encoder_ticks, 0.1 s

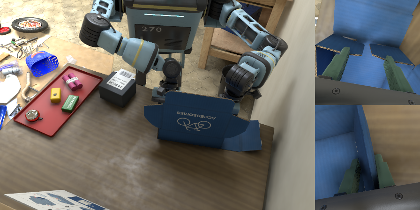R joints 128 5 -111 92 -112 73 -78, 563 16 35, 50 -7 -86, -14 -99 0, 26. L joints 110 37 -73 82 82 -100 125, 587 245 84, 1 -1 -100, 99 -13 1, 60. Torso joints 396. Base. Camera 1291 -37 906, -68 2 -73, -2 100 5
3504,2106,780,3097,777,2877,1160,26,3295,2474,1219,2981,2984,906,3473,60,396,0,0,2048

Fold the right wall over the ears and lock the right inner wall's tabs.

3505,2103,775,3091,786,2887,1148,14,3286,2475,1213,2980,2979,912,3468,62,396,0,0,2048
